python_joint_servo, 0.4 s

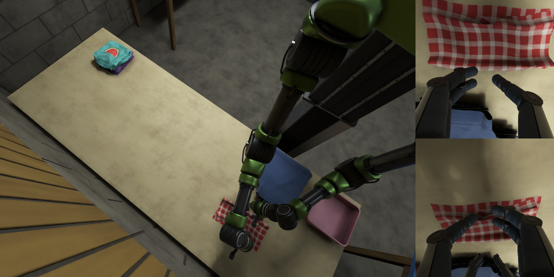R joints -14 24 59 40 -78 100, 571 -28 72, -9 0 -100, -3 -100 0, 24, tips 0 -21 146, 12 20 147, -12 20 147. L joints -27 0 91 35 -70 106, 438 -21 71, 10 0 -99, -5 -100 -1, 24, tips 0 21 145, 12 -20 146, -12 -20 146. Torso joints 744. Base. Camera 610 -275 1113, -34 -12 -93, -54 84 8
right.servo_j([-0.236, 0.414, 1.028, 0.706, -1.365, 1.744])
right.gripper.move(0.024)
right.move_thumb(0.000, -0.021, 0.146)
right.move_index(0.012, 0.020, 0.147)
right.move_middle(-0.012, 0.020, 0.147)
left.servo_j([-0.474, -0.008, 1.583, 0.619, -1.230, 1.848])
left.gripper.move(0.024)
left.move_thumb(0.000, 0.021, 0.145)
left.move_index(0.012, -0.020, 0.146)
left.move_middle(-0.012, -0.020, 0.146)
torso.move(0.744)
base.move(0.000, 0.000, 0.000)

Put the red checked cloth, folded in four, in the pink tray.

right.servo_j([-0.238, 0.412, 1.031, 0.706, -1.359, 1.752])
right.gripper.move(0.023)
left.servo_j([-0.476, -0.003, 1.565, 0.618, -1.213, 1.858])
left.move_thumb(0.000, 0.021, 0.146)
